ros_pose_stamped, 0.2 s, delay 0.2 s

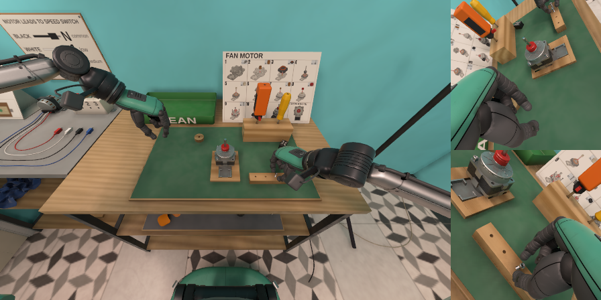R 416 -162 53, 7 5 -100, 92 39 9, 8, tips 15 30 124, 15 63 126, 6 44 74, -10 40 66, -22 39 60. L 486 199 154, 0 0 -100, -26 97 0, 7, tips 15 -31 125, 16 -62 126, 7 -44 74, -10 -40 66, -22 -39 60. Base. Head 0 39. Camera 149 0 454, 68 0 -74, 0 -100 0
right_pose: {position: {x: 0.4156, y: -0.1622, z: 0.0533}, orientation: {x: 0.553, y: 0.832, z: 0.039, w: 0.018}}
right_gripper: {position: 0.0078}
right_thumb: {thumb_x: 0.0154, thumb_y: 0.0304, thumb_z: 0.1241}
right_index: {index_x: 0.0154, index_y: 0.0629, index_z: 0.1256}
right_middle: {middle_x: 0.0061, middle_y: 0.0435, middle_z: 0.0743}
right_ring: {ring_x: -0.0100, ring_y: 0.0403, ring_z: 0.0661}
right_little: {little_x: -0.0216, little_y: 0.0391, little_z: 0.0596}
left_pose: {position: {x: 0.4858, y: 0.1993, z: 0.1540}, orientation: {x: -0.131, y: 0.991, z: -0.001, w: 0.001}}
left_gripper: {position: 0.0066}
left_thumb: {thumb_x: 0.0150, thumb_y: -0.0313, thumb_z: 0.1245}
left_index: {index_x: 0.0157, index_y: -0.0619, index_z: 0.1257}
left_middle: {middle_x: 0.0066, middle_y: -0.0438, middle_z: 0.0744}
left_ring: {ring_x: -0.0102, ring_y: -0.0404, ring_z: 0.0659}
left_little: {little_x: -0.0217, little_y: -0.0393, little_z: 0.0596}
base: {forward: 0.0000, left: 0.0000, turn_left: 0.000}
head: {pan: 0.002, tilt: 0.682}

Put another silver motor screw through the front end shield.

right_pose: {position: {x: 0.4159, y: -0.1631, z: 0.0540}, orientation: {x: 0.553, y: 0.832, z: 0.039, w: 0.018}}
right_gripper: {position: 0.0000}
right_thumb: {thumb_x: 0.0153, thumb_y: 0.0346, thumb_z: 0.1241}
right_index: {index_x: 0.0166, index_y: 0.0556, index_z: 0.1257}
right_middle: {middle_x: 0.0060, middle_y: 0.0433, middle_z: 0.0742}
right_ring: {ring_x: -0.0099, ring_y: 0.0410, ring_z: 0.0655}
right_little: {little_x: -0.0213, little_y: 0.0395, little_z: 0.0591}
left_pose: {position: {x: 0.4859, y: 0.1993, z: 0.1540}, orientation: {x: -0.132, y: 0.991, z: -0.001, w: 0.001}}
left_gripper: {position: 0.0069}
left_thumb: {thumb_x: 0.0155, thumb_y: -0.0308, thumb_z: 0.1244}
left_index: {index_x: 0.0156, index_y: -0.0619, index_z: 0.1257}
left_middle: {middle_x: 0.0065, middle_y: -0.0438, middle_z: 0.0737}
left_ring: {ring_x: -0.0102, ring_y: -0.0403, ring_z: 0.0659}
left_little: {little_x: -0.0215, little_y: -0.0393, little_z: 0.0597}
base: {forward: -0.0001, left: 0.0000, turn_left: 0.000}
